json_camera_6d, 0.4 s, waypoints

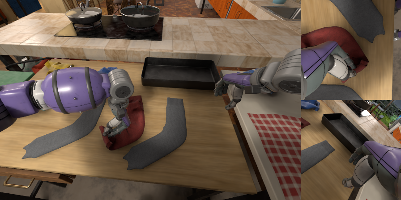R 260 -2 471, 0 66 75, -19 -74 65, 50, tips 15 15 124, 21 79 125, 4 80 125, -13 80 122. L -159 127 497, -71 66 24, -56 -32 -77, 1, tips 15 -37 124, 21 -54 125, 4 -54 125, -12 -48 121. Base. Head 0 49. Camera 1305, 0 -66 -75
{"right": {"position": [0.260, -0.002, 0.471], "rotation": [-0.982, 0.140, -0.123, -0.186, -0.738, 0.649], "gripper": 0.050, "thumb": [0.015, 0.015, 0.124], "index": [0.021, 0.079, 0.125], "middle": [0.004, 0.080, 0.125], "ring": [-0.013, 0.080, 0.122]}, "left": {"position": [-0.159, 0.127, 0.497], "rotation": [0.430, 0.678, -0.596, -0.560, -0.317, -0.765], "gripper": 0.001, "thumb": [0.015, -0.037, 0.124], "index": [0.021, -0.054, 0.125], "middle": [0.004, -0.054, 0.125], "ring": [-0.012, -0.048, 0.121]}, "base": [0.000, 0.000, 0.000], "head": [0.001, 0.850]}

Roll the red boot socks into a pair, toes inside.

{"right": {"position": [0.260, -0.002, 0.471], "rotation": [-0.983, 0.139, -0.121, -0.185, -0.738, 0.649], "gripper": 0.050, "thumb": [0.015, 0.014, 0.124], "index": [0.021, 0.079, 0.125], "middle": [0.004, 0.080, 0.125], "ring": [-0.013, 0.081, 0.122]}, "left": {"position": [-0.165, 0.131, 0.494], "rotation": [0.446, 0.675, -0.587, -0.562, -0.299, -0.771], "gripper": 0.000, "thumb": [0.015, -0.039, 0.124], "index": [0.020, -0.052, 0.125], "middle": [0.004, -0.053, 0.125], "ring": [-0.012, -0.048, 0.121]}, "base": [0.000, 0.000, 0.000], "head": [0.002, 0.849]}
